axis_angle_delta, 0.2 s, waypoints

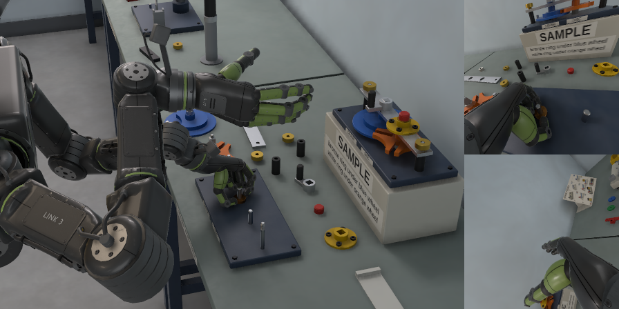R 489 -225 482, 90 44 4, 43 -88 -21, 96, tips 15 -12 123, 21 106 124, 4 106 125, -13 107 122, -28 104 102. L 512 81 14, 23 -33 -92, -86 -50 -4, 13, tips 18 -27 107, 18 -65 108, 6 -44 66, -10 -42 59, -21 -41 53. Base. Camera 143 -1241 1027, 22 81 -54, 96 -26 -1

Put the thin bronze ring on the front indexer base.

right position: 0.0 0.0 0.0; rotation: -0.78 -0.63 -0.04 0.1
left position: 0.0 0.0 -0.2; rotation: -0.49 0.86 0.12 0.5; thumb: 0.0 0.1 0.0; index: 0.0 -0.1 0.0; middle: 0.0 0.0 -0.1; ring: 0.0 0.0 -0.1; little: 0.0 0.0 -0.1
base: 0.0 0.0 0.0
